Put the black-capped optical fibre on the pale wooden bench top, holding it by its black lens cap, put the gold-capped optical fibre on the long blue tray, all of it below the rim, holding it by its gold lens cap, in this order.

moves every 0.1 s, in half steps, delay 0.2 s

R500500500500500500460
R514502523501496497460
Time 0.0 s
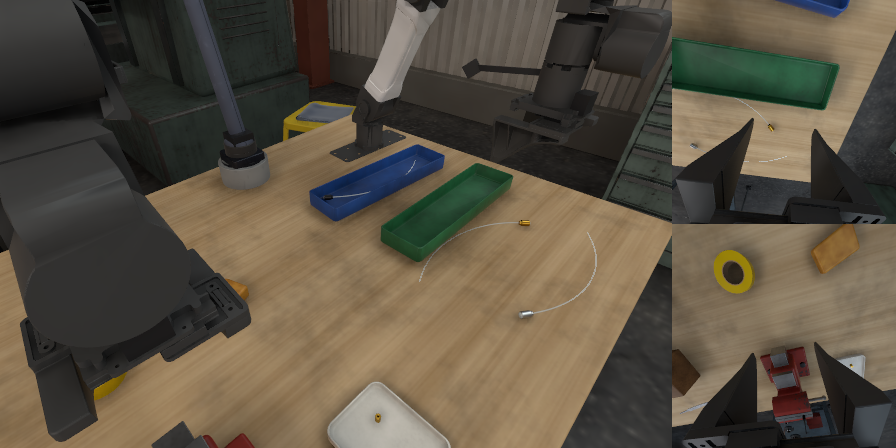C537 R454574300501600502577498564075 L566576395499600499576502565075

R535504555501488493460
R554508599503480490481
R566508644505468491500
R574502669506464489500
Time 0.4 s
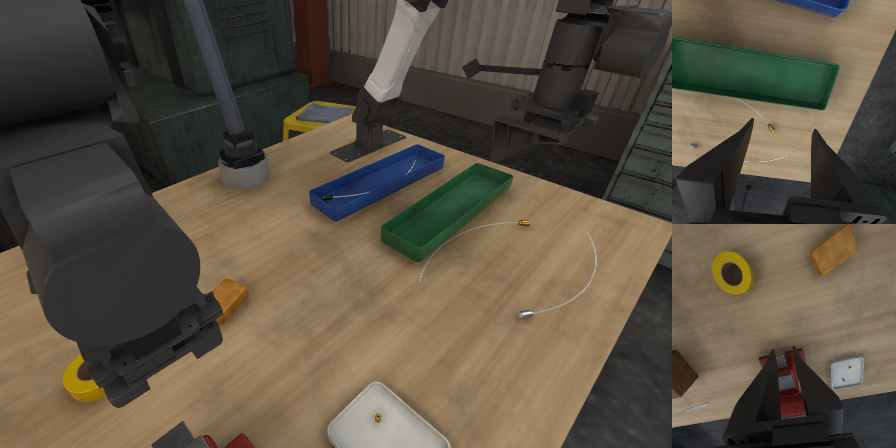C537 R455576303500600503575498566020 L566576394499600499576502565075

R574498675506462489500
R568510675508462494500
R559528675512464502500
R563532675514462503500
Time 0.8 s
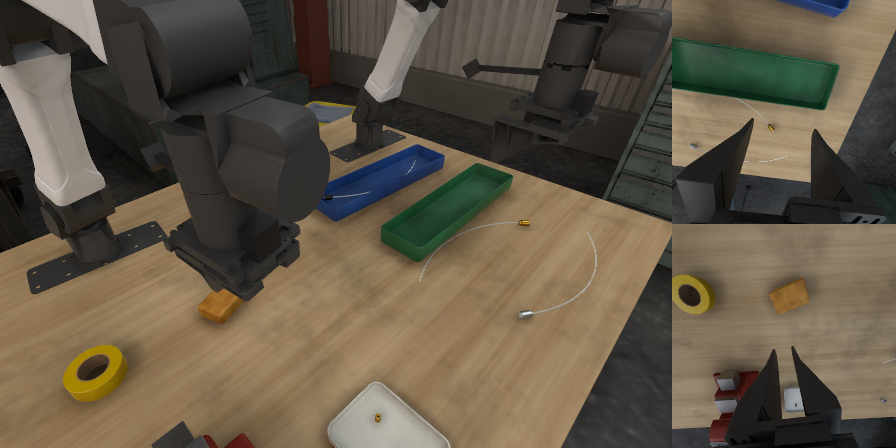C537 R465578327499600507559495581020 L566576394499600499576502565075

R571526674513462499500
R571524672513460501500
R562526671515458509500
R558522668515454509500
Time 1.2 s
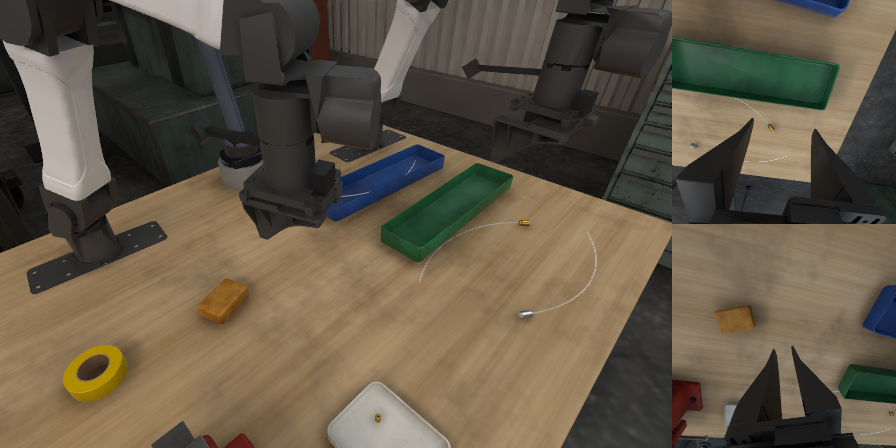C537 R473580353495599511538492592020 L566576394499600499576502565075

R554524668513450510500
R545528661512456513500
R539530648508468514500
R533528623505476513500
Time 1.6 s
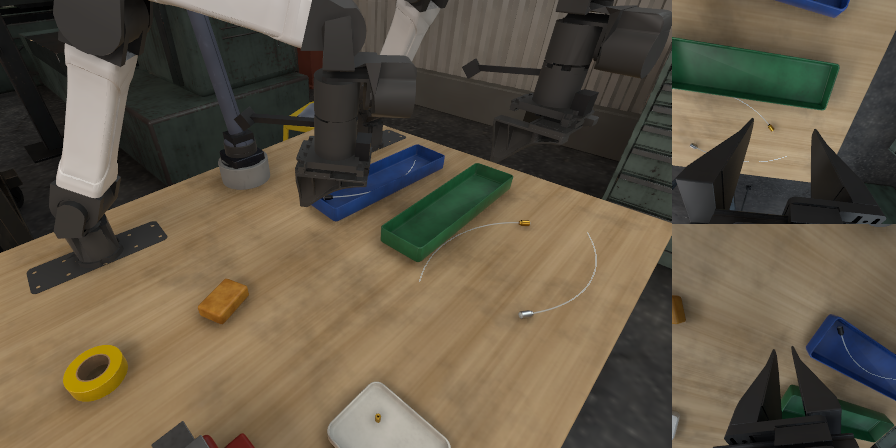C537 R482583374491599513516488598020 L566576394499600499576502565075

R525524592505482511500
R514520561504486509500
R506514536503490507500
R499512520
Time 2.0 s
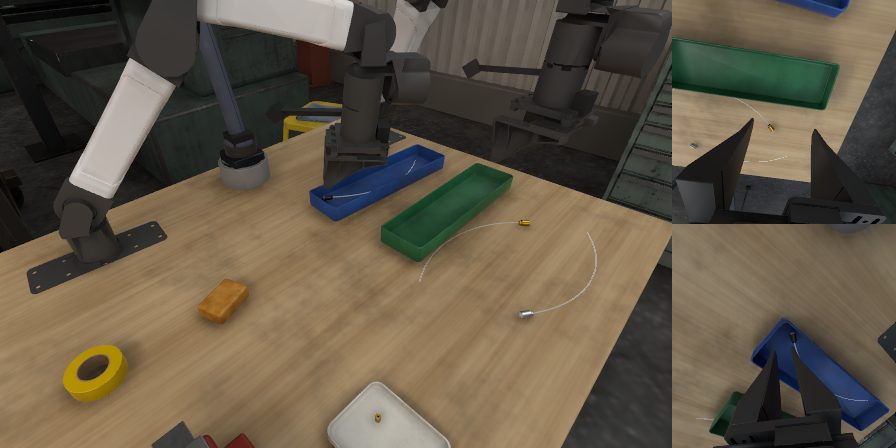C537 R490588395487598514497485599020 L566576394499600499576502565075

R498508512
hold
hold
hold
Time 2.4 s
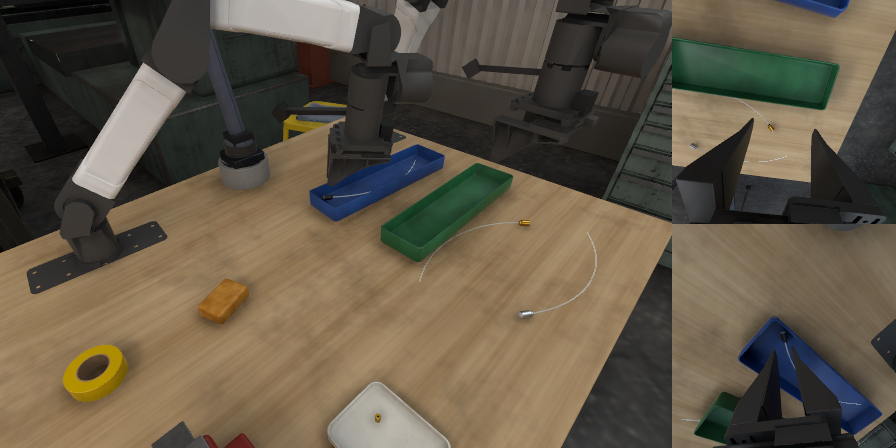C537 R490588398486598514495485599020 L566576394499600499576502565075

R514514507505504496500
R526520506509510485500
R521530515509508485500
R507538521
R501528523505504491500
R502520521505502491500
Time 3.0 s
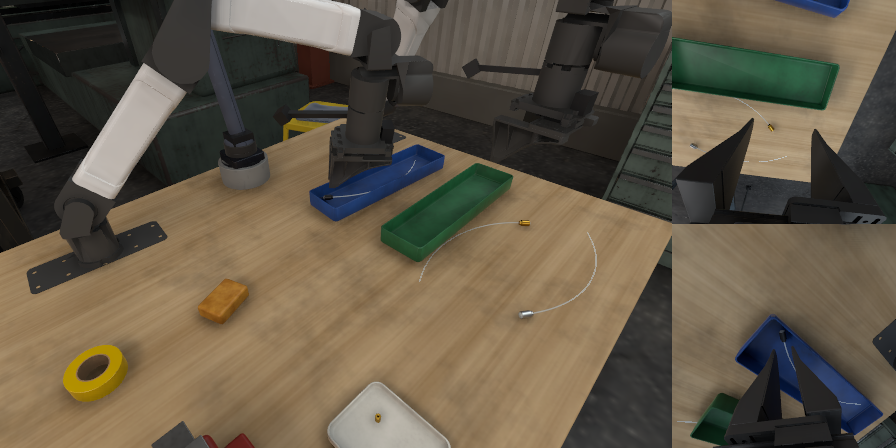C537 R491591398488598515496484599020 L566576395499600499576502565075

R501520517505502496500
R495528515503502501500
R494526511502502504500
hold
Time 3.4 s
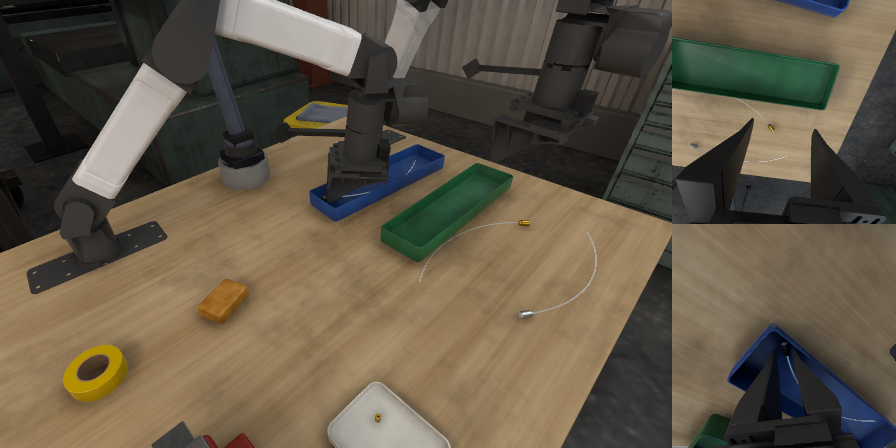C537 R490597399487598515497484599020 L566576394499600499576502565075

hold
R499504503503500501486
R503488497502500499500
R505484496501500497500
hold
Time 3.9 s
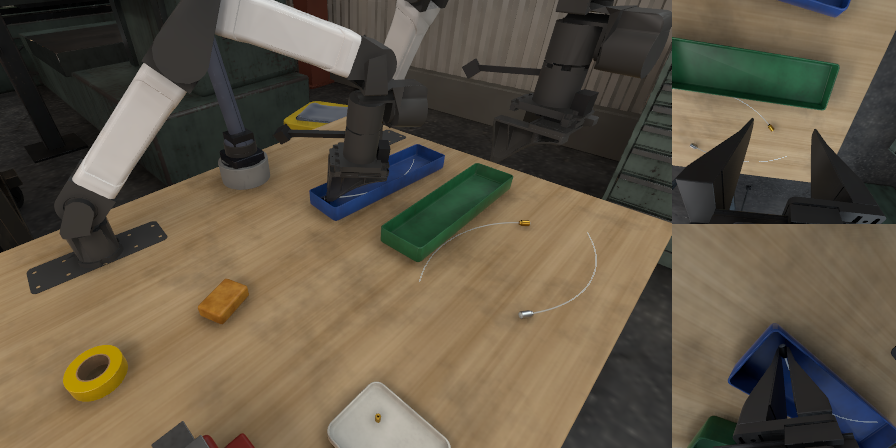C537 R490598399487598515497484599009 L566576394499600499576502565075

R504484498
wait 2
R504482500
R501462497501498497500
R498440494504498498500
R500418494505498496500
R501406493508498492500
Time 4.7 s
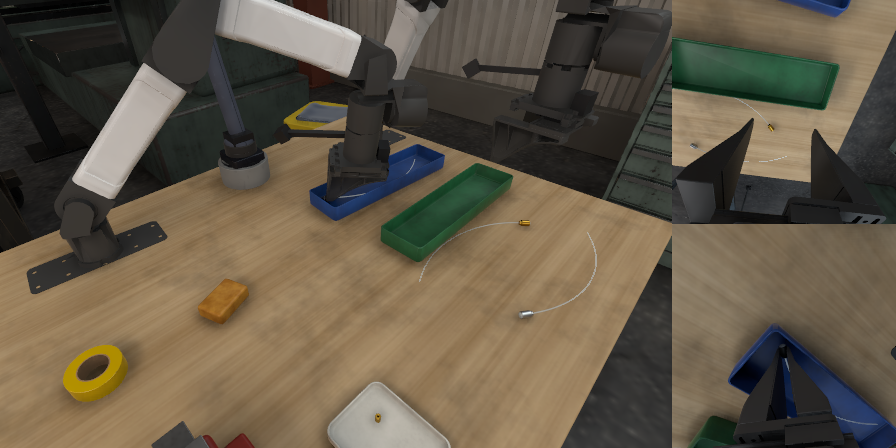C537 R490598398486598515497485599009 L566576394499600499576502565075

R489408489510498494500
R478418488
R483432490509498490500
R491452495508498488500
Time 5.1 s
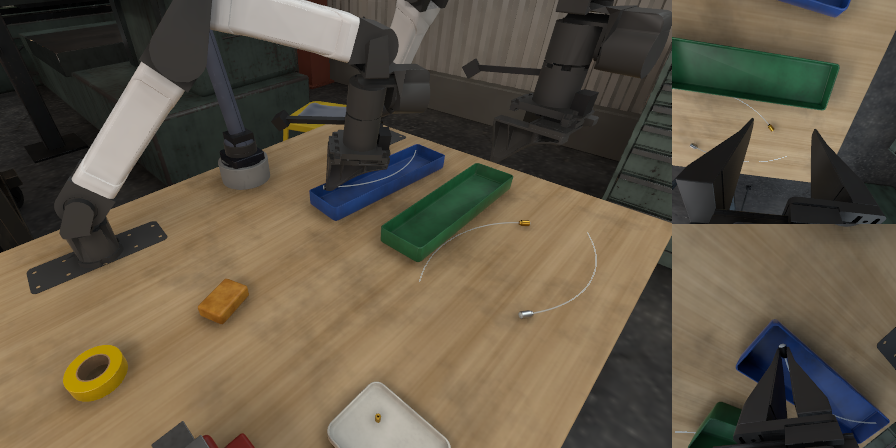C537 R490591398487598516497484599009 L566576394499600499576502565075

R493470499507498491500
hold
R499488498
hold
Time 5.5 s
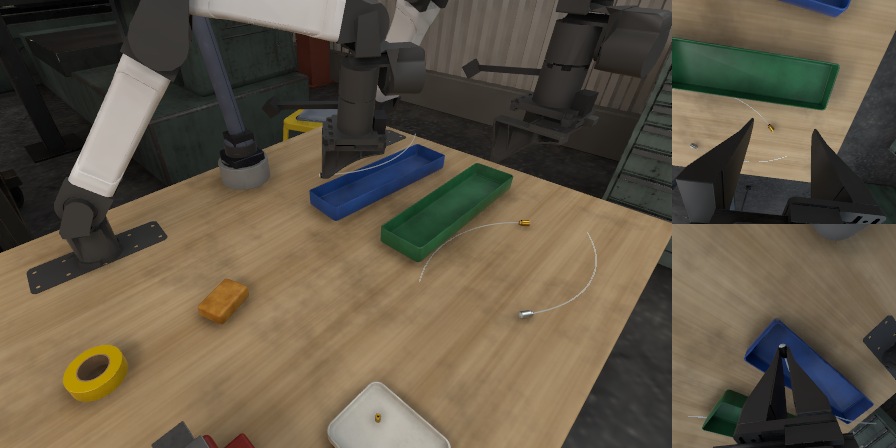C537 R489585397490598518496482598009 L566576394499600499576502565075

hold
R472488490502478488500
R438494480497458486500
R390496469496438484500
R365496460496426484500
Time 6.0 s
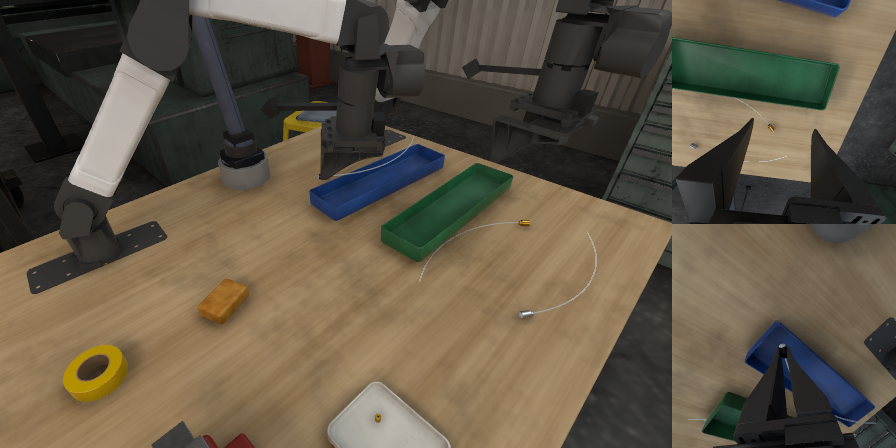C537 R488586397490598518496482598009 L566576394499600499576502565075

R363508467496430484500
R380528471497444486500
R420562479498464490500
R457588485498480494500
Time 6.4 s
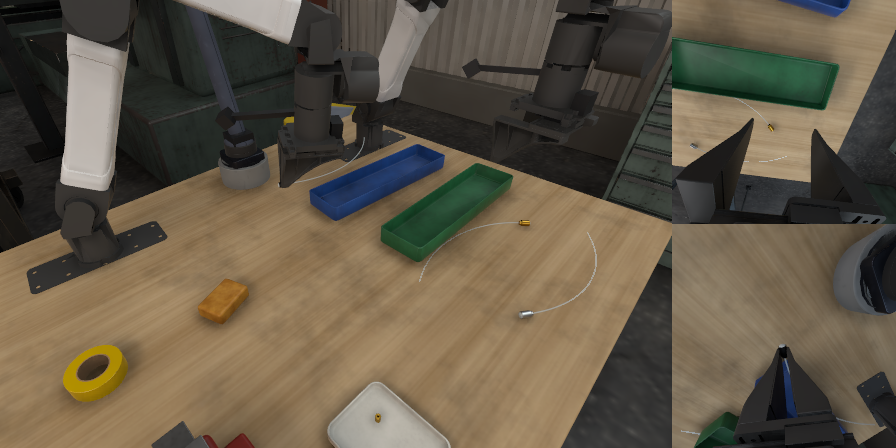C537 R467587392485598513471483594009 L566576395499600499576502565075

R485588491498490496500
R502572495498494496500
R506554498
R501542497496496500500
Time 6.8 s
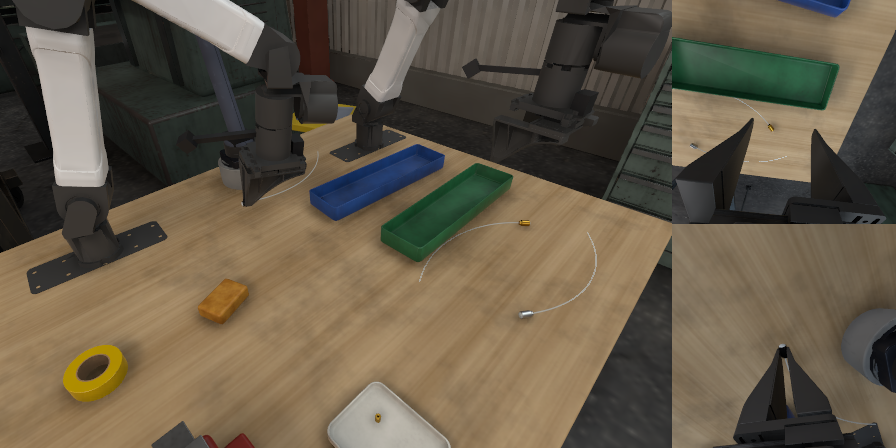C537 R454595389481598509459484590009 L566576394499600499576502565075

R498530494496496502500
hold
hold
R495522493
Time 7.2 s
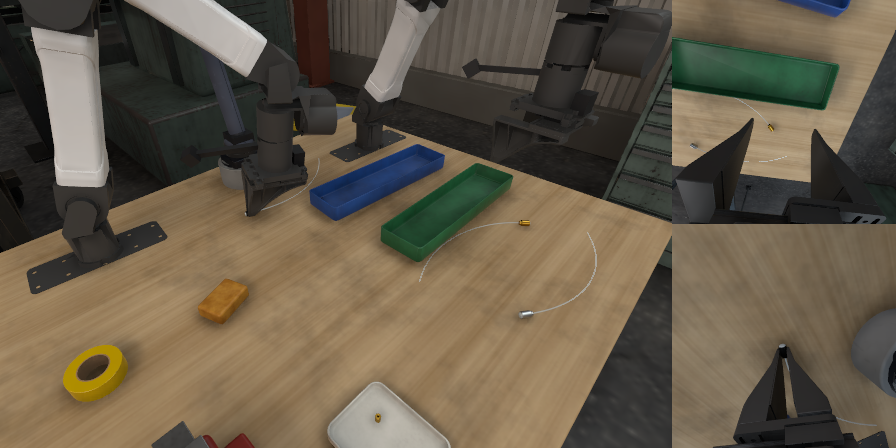C537 R454600389483598510459484590009 L566576394499600499576502565075

R493524494
R493526494
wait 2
R497508497498498501515
R499494498500500500500
R501492497501500497500
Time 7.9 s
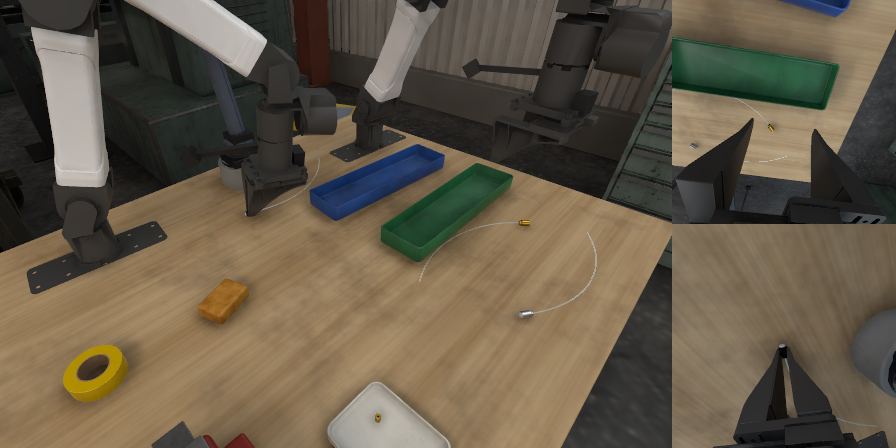C537 R454600389483598510459484590009 L566576394499600499576502565075

R507494491 L503502497499496498460
L518508482491474489460
R507492491 L534516462481448480460
R501472487495498498500 L548528443473424472480
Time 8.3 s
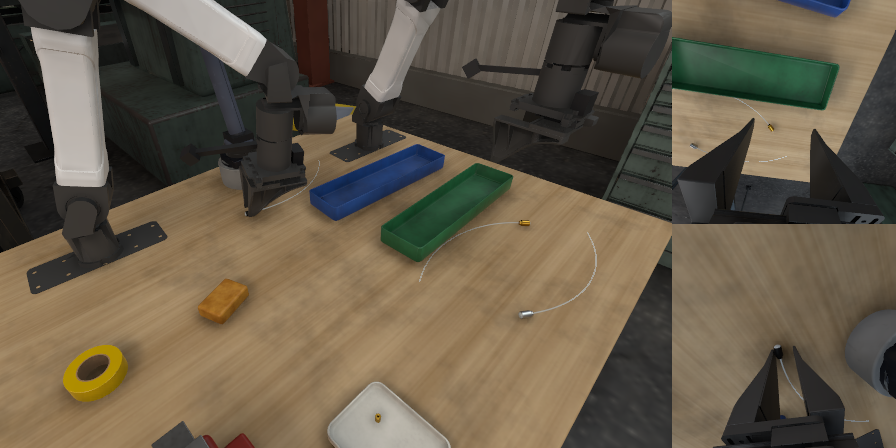C537 R454599390482598512460482590023 L566576394499600498576502565073

R495448483494498500500 L556536432467406468500
R491420478494500500500 L555534423466402464500
R496394469493504499540 L552534420465404462500
R503384438492522490540 L544546428475412465500
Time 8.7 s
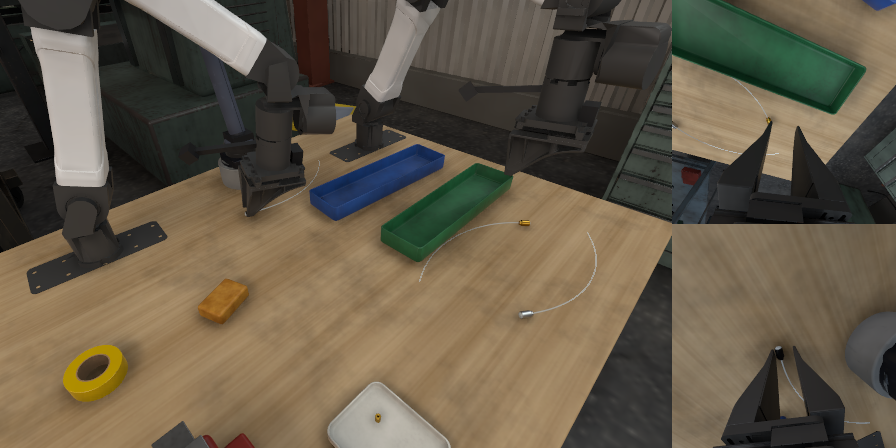C537 R453599390480597511460482590024 L568581390505600495560501580030

R505388401488542486540 L535558438483424470500
R493412362483560490520 L523552450491442478500
R482438341482570492500 L515546463494460485500
R487462347484562492500 L509542479499474492500
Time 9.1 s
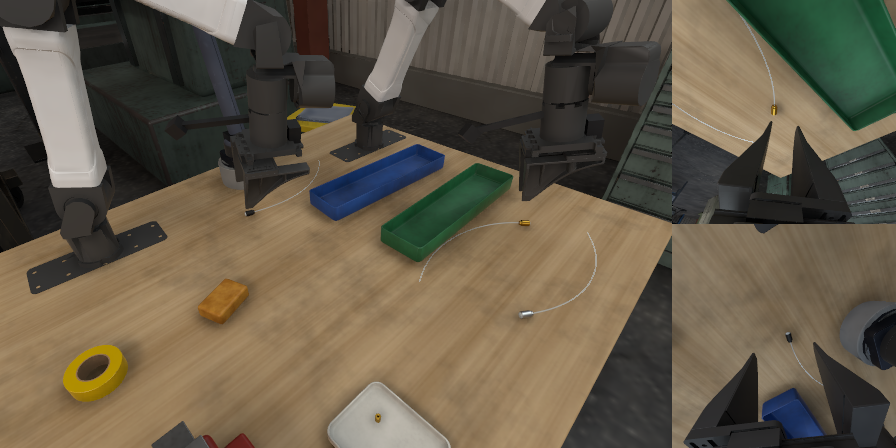C537 R455585382486598511469485594075 L573589382522597491522504598030

R495480368487548488500 L503540492
R496490406489530489500 L501534497
R496494439492516492500
R497496467 L498526496504496498500
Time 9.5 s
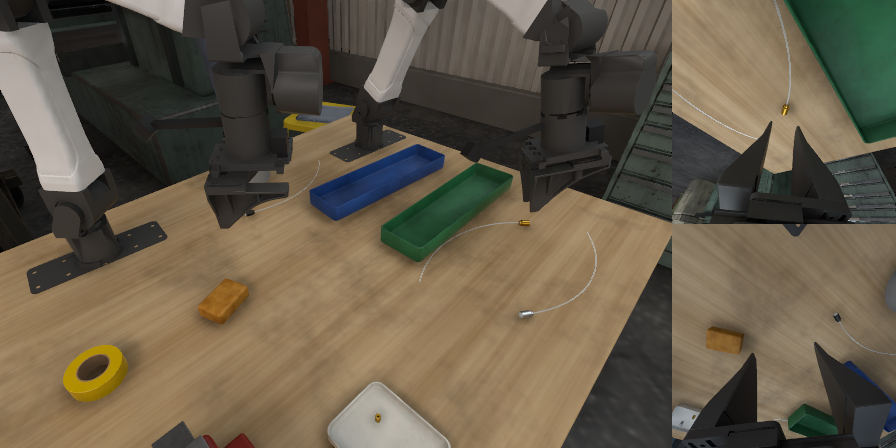C537 R455579362494599509498491600075 L574592379527596491510506599030

hold
hold
hold
hold
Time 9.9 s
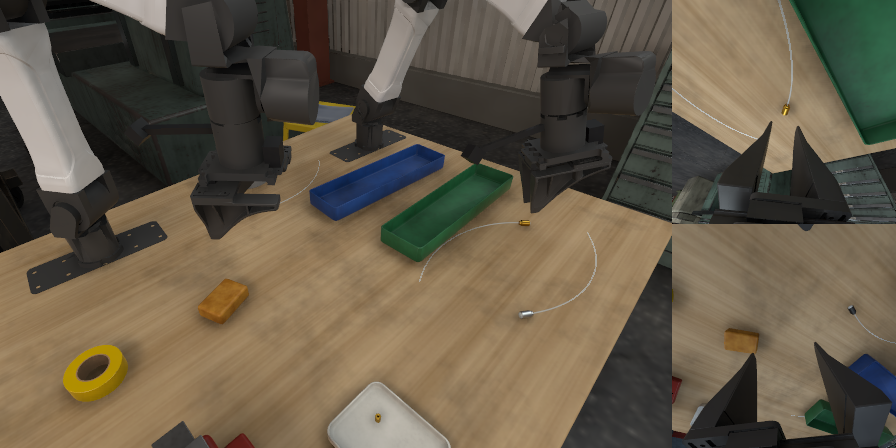C537 R455579355495600507506493600075 L575592378528596492508506599030

L498538494502502499500
L496550491499506498500
L496560491
L493564494502506499500
L495558493
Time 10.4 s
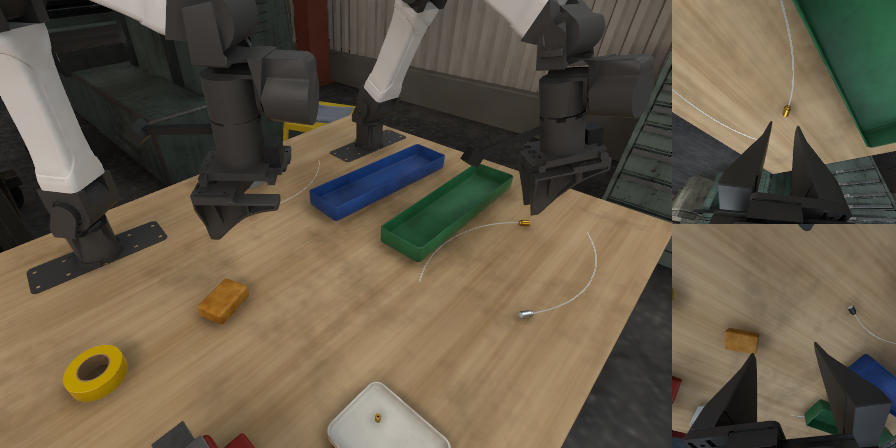C537 R455579355495600507506493600075 L575594378528596491509507599030

L496552495503504501500
L495544498
L494538500
L492534501504504500500
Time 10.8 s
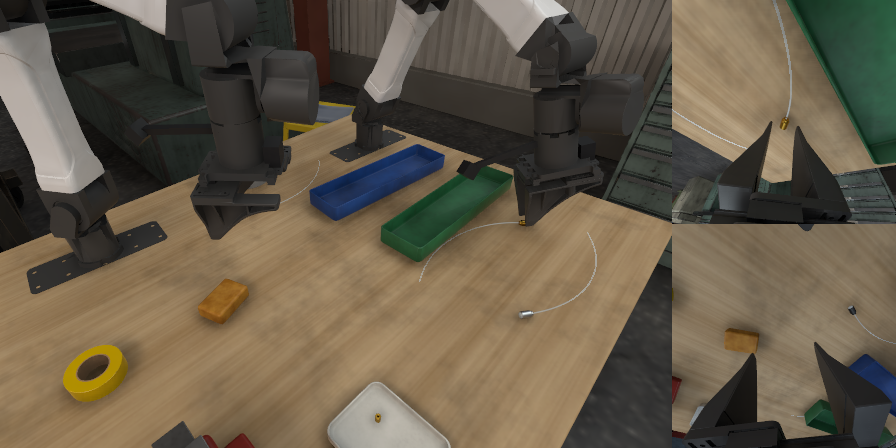C537 R455579355495600507506493600075 L574599378528596491509507599030

hold
hold
hold
L498508501501502502476
L500492500498500501500
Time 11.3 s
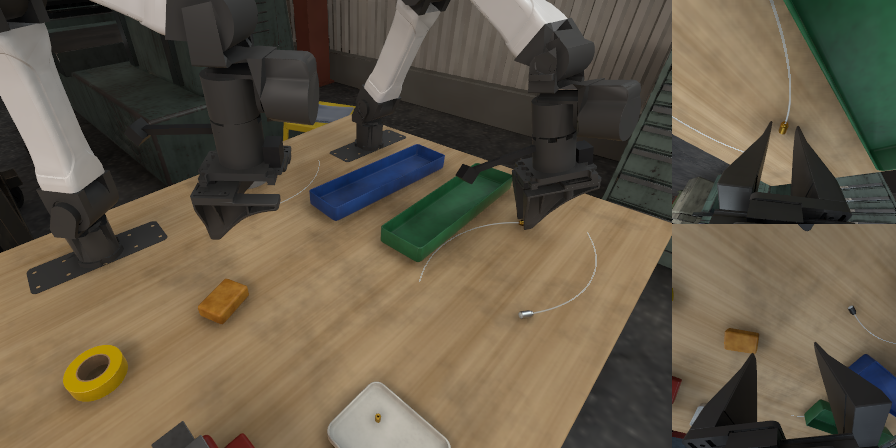C537 R455579355495600507506493600075 L574600378528596491509506599030

L502488499
hold
hold
hold
